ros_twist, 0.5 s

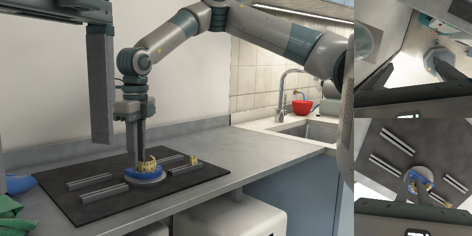R 604 -24 70, 0 0 -100, -8 -100 0, 23. L 430 436 253, 0 0 -100, 0 -100 0, 128. Base. Camera 233 643 336, 35 -92 -19, -93 -36 0

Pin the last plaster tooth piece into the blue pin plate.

right_twist: {linear: {x: -0.077, y: -0.105, z: 0.032}, angular: {x: 0.00, y: 0.00, z: 0.80}}
right_gripper: {position: 0.023}
left_twist: {linear: {x: 0.000, y: 0.000, z: 0.000}, angular: {x: 0.00, y: 0.00, z: 0.00}}
left_gripper: {position: 0.128}
cmd_vel: {linear: {x: 0.000, y: 0.000}, angular: {z: 0.000}}
